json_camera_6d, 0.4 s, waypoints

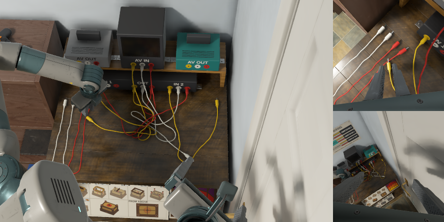R 91 150 922, 23 -19 95, 73 68 -4, 128. L -291 -4 1757, -19 40 90, 65 -64 42, 20. Base. Camera 1527, -1 -56 -83
{"right": {"position": [0.091, 0.150, 0.922], "rotation": [0.640, -0.710, -0.295, 0.734, 0.678, -0.037], "gripper": 0.128}, "left": {"position": [-0.291, -0.004, 1.757], "rotation": [-0.736, -0.662, 0.138, 0.650, -0.635, 0.417], "gripper": 0.020}, "base": [0.000, 0.000, 0.000]}

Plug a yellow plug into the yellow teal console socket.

{"right": {"position": [0.092, 0.149, 0.922], "rotation": [0.640, -0.709, -0.295, 0.734, 0.678, -0.037], "gripper": 0.128}, "left": {"position": [-0.290, 0.028, 1.806], "rotation": [-0.730, -0.667, 0.150, 0.656, -0.622, 0.427], "gripper": 0.017}, "base": [0.000, 0.000, 0.000]}
